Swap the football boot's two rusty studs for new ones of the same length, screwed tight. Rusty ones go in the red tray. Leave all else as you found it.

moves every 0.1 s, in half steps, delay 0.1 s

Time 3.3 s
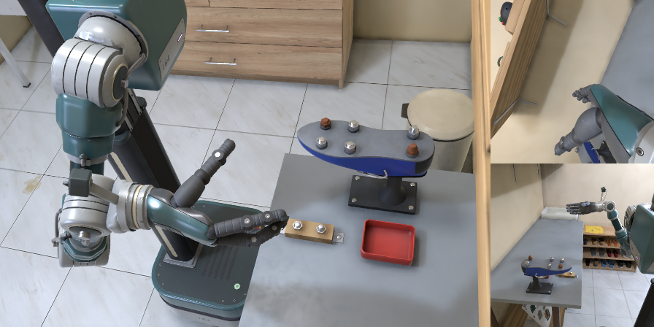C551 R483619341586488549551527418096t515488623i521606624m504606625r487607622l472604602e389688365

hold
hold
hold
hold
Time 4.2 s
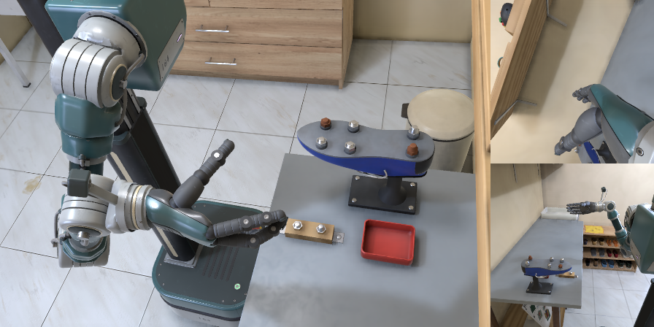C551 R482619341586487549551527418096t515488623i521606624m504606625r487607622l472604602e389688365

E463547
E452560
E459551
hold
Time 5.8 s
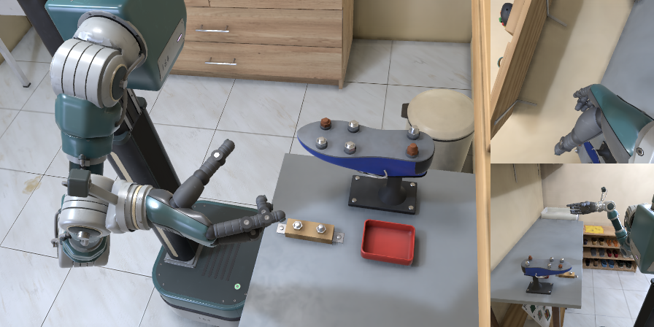C551 R482619341586487549551527418080t515488623i518606624m505560609r487566615l474578609e389688365

Rr501494473l502489463
Rm500500495l500500487
Rl501500497
R501498502r500500499l501500498
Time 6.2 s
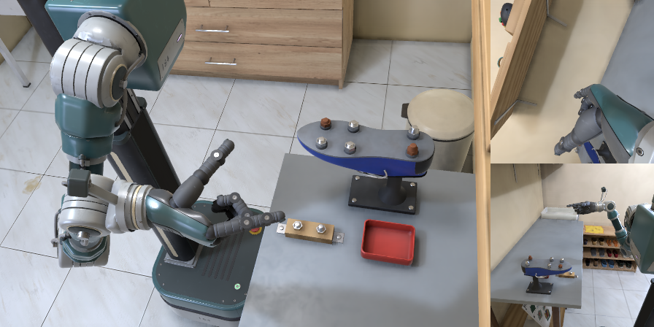C551 R482619341586487549551527418072t515488623i516605624m506544575r490540567l479538562e389688365

R503496496497504499500l500501497
R502490487492508498500e493494492
R504484478484514495500e488488486
R505476468478520494500e484482479
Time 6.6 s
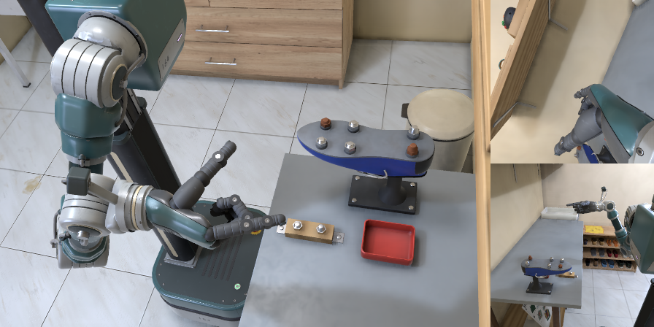C551 R483618339588488547548524416072t515488623i516605624m506544574r490540566l478539560e389687364

R506468460473524492500e484478475
R505458459465526489500e482472471
R506450460458528489500e480468468
R504440466449528486500e478464464
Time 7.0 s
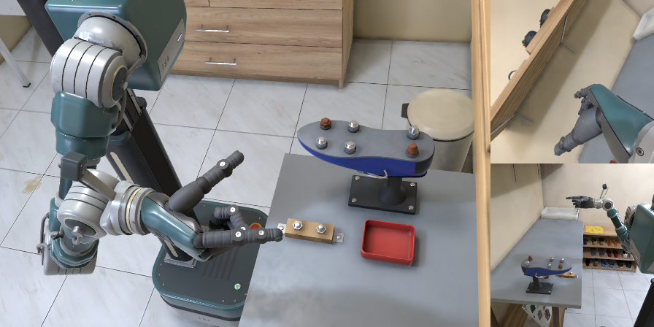C551 R484612330594492534534502406072t515488623i516605624m506544574r490540566l478539560e386683359

R506430478441528484500e478458460
R508424493431524482500e479454457
R512420514424520482500e481450456
R515424537418514483500e483446457
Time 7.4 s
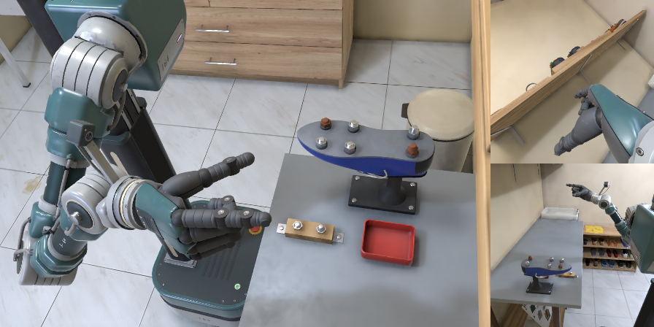C551 R485598325598494520516460410072t515488623i516605624m506544574r490540566l478539560e382674351

R522434561413508486500e486442457
R527450583407500489500e490440456
R533470603404492491500e492436456
R536496617402486496500
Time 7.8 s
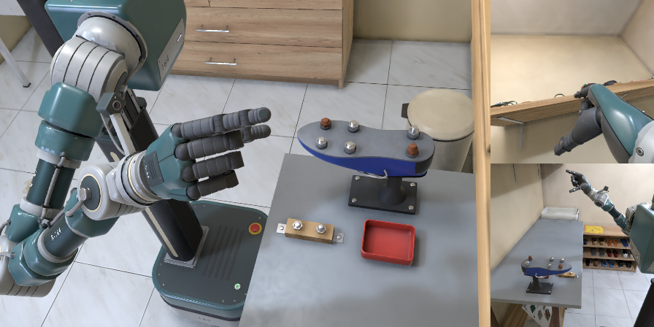C551 R490586337598498519508414450072t515488623i516605624m506544574r490540566l478539560e379663341

R535524624402480500500
R532552622403476505500e505438463
R527576613405472510500e511440467
R522596600410472514500e513442470
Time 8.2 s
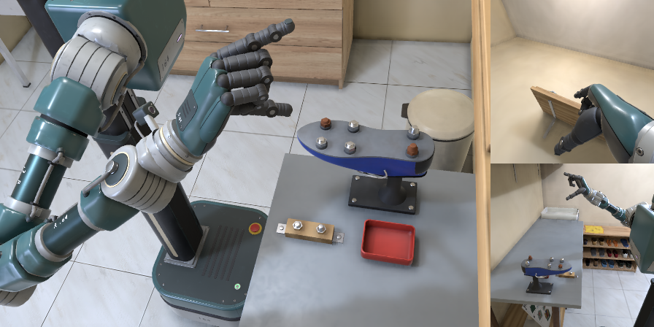C551 R497593361595516528512402516072t515488623i516605624m506544574r490540566l478539560e379649333

R512608582415470516500e515444474
R505614563422470519500e519450476
R499612544427472521500e515454478
R495606528434476522500e517458482
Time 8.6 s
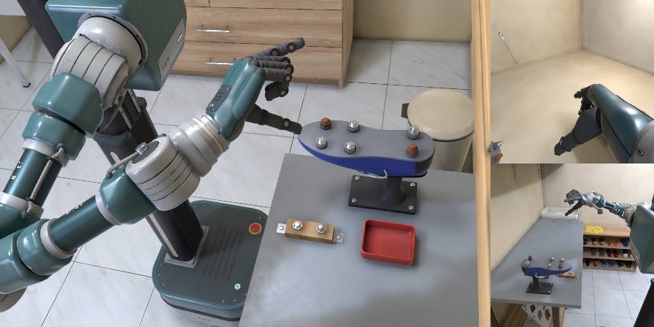C551 R500615376585544530514428568072t515488623i516605624m506544574r490540566l478539560e383638327

R491594514442480520500e517464486
R489580506453482518500
R488564499463486515500
R490548499470490512500
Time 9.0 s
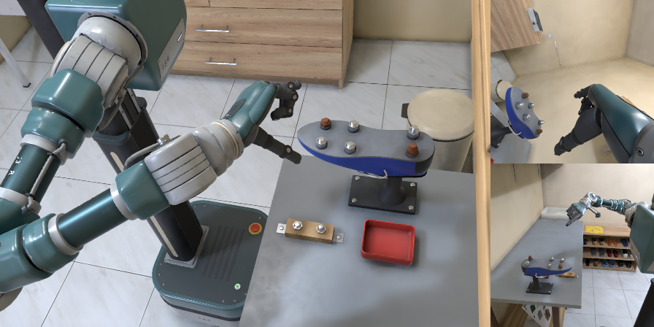C551 R498634378574564521510460591072t515488623i516605624m506544574r490540566l478539560e386630324

R494528497479494507500
R496512500
hold
R497500504
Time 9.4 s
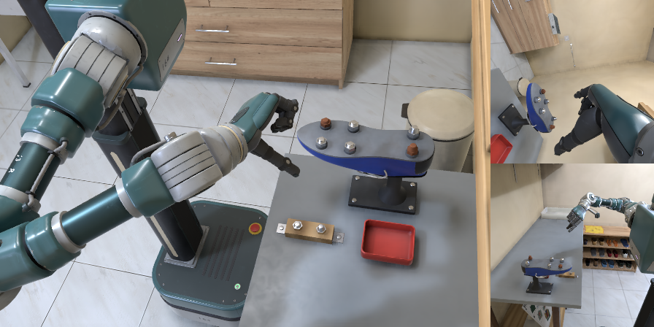C551 R496640377570570515508471596072t515488623i516605624m506544574r490540566l478539560e388627323

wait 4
R498498505
R497498506
hold
hold
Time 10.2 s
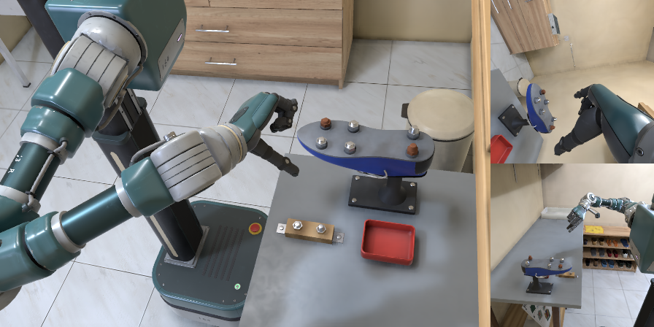C551 R496640378570570515508471595072t515488623i516605624m506544574r490540566l478539560e388627323

hold
R505500509493496504500t500505501i500495501
R511502517486490508500t500511501i500489501
R519504526478484510500t500511501i500488501
R523506533473482510500t500513500i500487500
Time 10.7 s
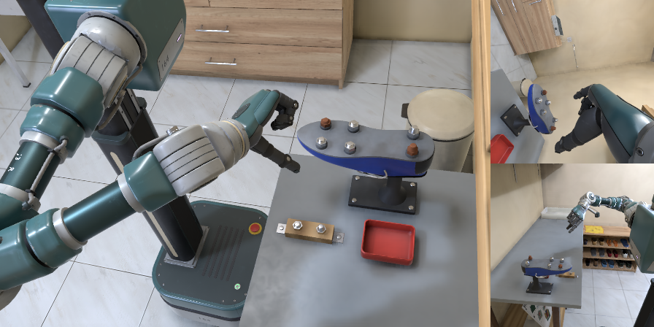C551 R497640379568572514505476597064t515493624i516600625m506544574r490540566l478539560e391623321

R526510545466480509500t500512500i500487500
R528512555463478507500t499513500i499487500
R529518571464478506500t500514500i500487500
R528524581470480507500t500512500i500488500
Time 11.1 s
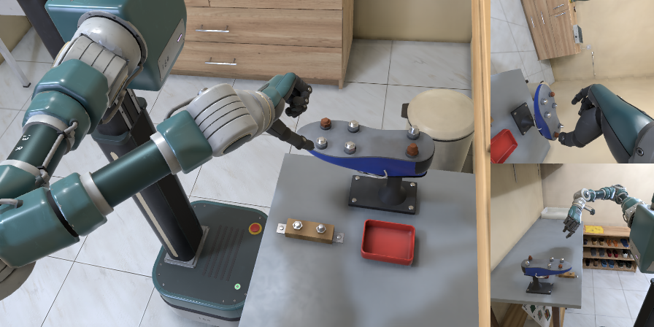C551 R502642386562579507493497600041t515508624i515583625m506544574r490540566l478539560e408603319

R526528586481484519500t500510500i500488500e627410538
R525530584492488532500t500509500i500496500e632436547
R522530574497492545500t500507500i500496500e630460550
R518528563498496551500t501504499i501494499r500500499
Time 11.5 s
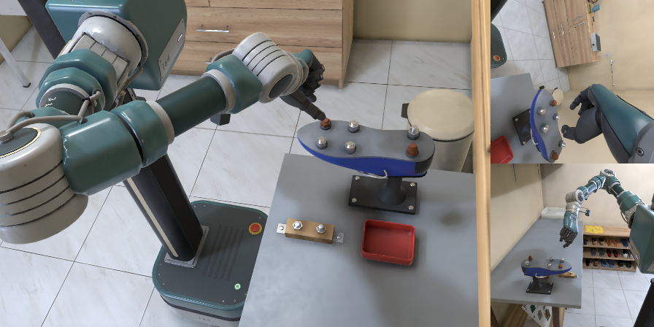C551 R508648402550587502480509598021t515521624i515570625m506544574r490540566l478539560e433583326

R514526551498498551500t502520494i503475493m500500498r500500498l501501498
R510526540498498547500t500502500i500497500m500499500r500501500l501500500
R506526528499500539500t501518495i501486495m500500498r500501498l501500499
R505526522498500530500t499490503i498513504m500500501r500500501l500500501
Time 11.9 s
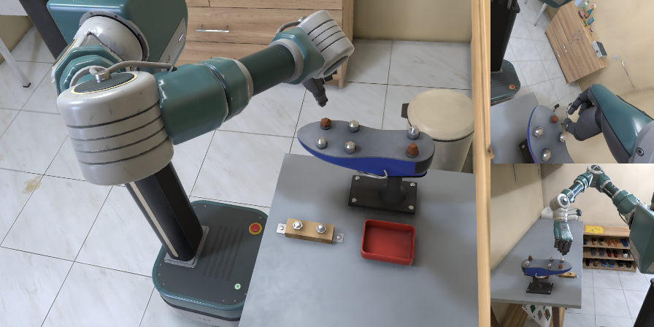C551 R510654412518598501476503597000t516535621i517554622m506544573r490540565l479539558e456579336

R504524516498500522500m500500501
R502520512499500514500t499488503l500500501
hold
R499504503498500501500
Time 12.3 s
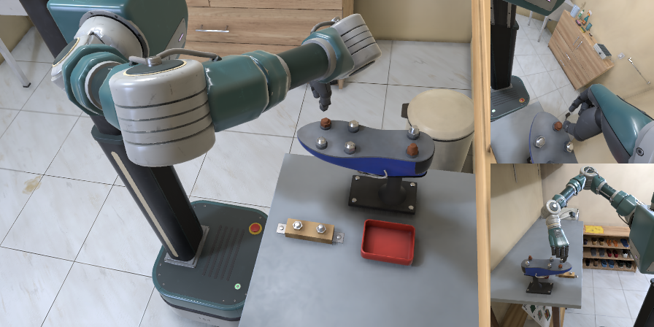C551 R511659415500600501476500597012t515527624i515566626m506544574r490540566l479539559e465581341

hold
hold
hold
R504512495
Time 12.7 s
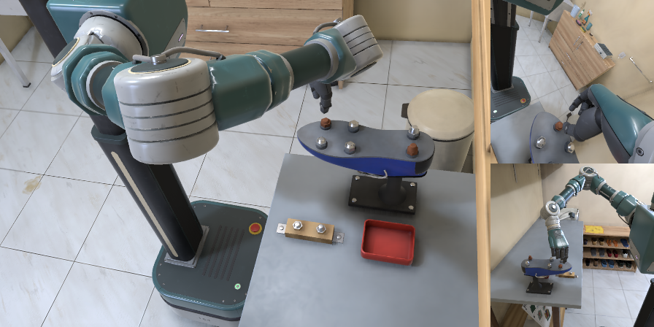C551 R511660415500600500476500597014t515526624i515567626m506543574r490540566l479539560e465581342

R509524488e507526492
R510540485
R509546491
R503544496
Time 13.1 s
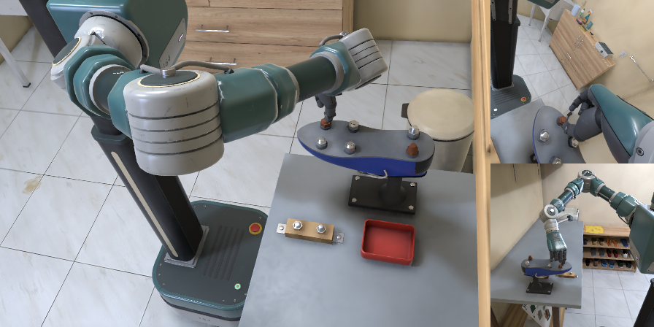C551 R513666413500600500476500597014t515526624i515567626m506543574r490540566l479539560e466585341

R499532503500498500500
R497518504
hold
hold
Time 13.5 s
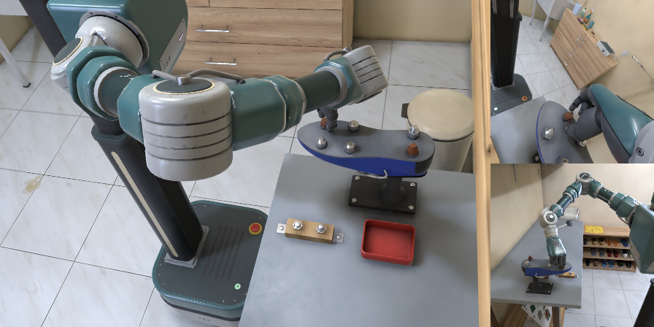C551 R513671413499600500475500597014t515526624i515567626m506543574r490540566l479539560e469588341

hold
R500498500
hold
R500498500500502500500
hold
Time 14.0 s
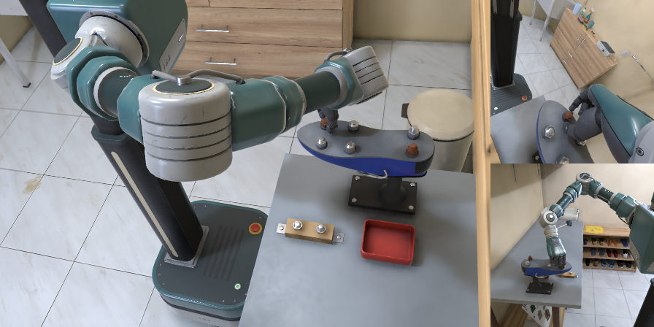C551 R513671412500600500475500597014t515526624i515567626m506543574r490540566l479539560e469588341

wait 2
Rt500505500i500494500
R499498503500498500500
Rt500505500i500493500
Rt500504500i501493500
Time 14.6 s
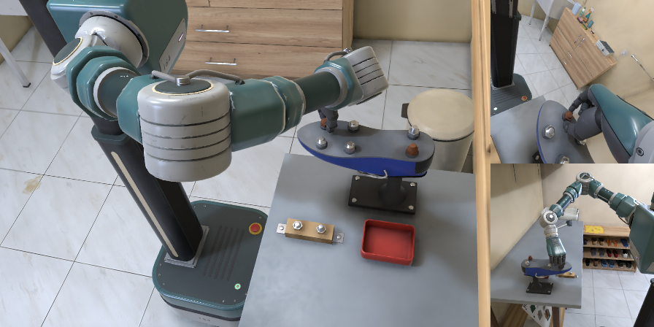C551 R513671412499600500475500597009t515529624i515563626m506543574r490540566l479539560e468588341

Rt500504500i500498499
R498500501499496498500t500501500i501495499
R498500501499488498500t501512496i502485494m500500498r500500499l500500499
R496500500500482500500t502522491i504473489m500500497r500500497l500500497
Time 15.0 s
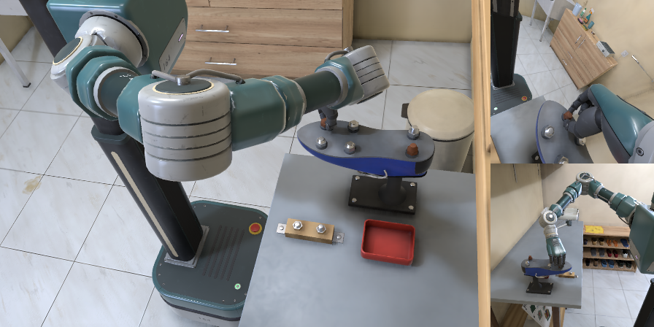C551 R513671412500600500474500597006t515532625i515562626m506543574r490540566l479539560e469588341

R496500500500486500500t503529487i506466483m500500497l501500497
R496498500i506467484m500500497r500500497
Rm500500497r500500497l501501498
Rm500500497l501500498
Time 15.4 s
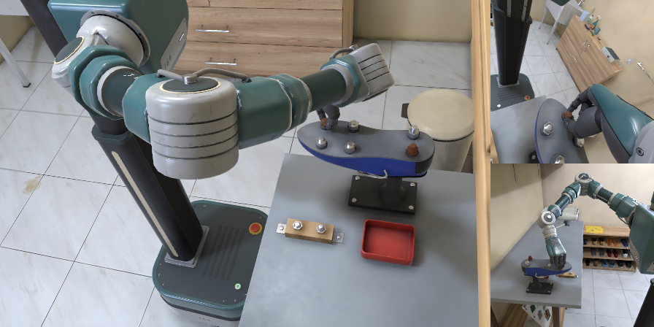C551 R513671412500600501466500594003t517534624i517560626m506544571r490540563l479539557e470589342

Rm500500497r500500497l500500498
Rm500500497r500500497l500500498
hold
Rt501514495i503482494m500500499r500500499
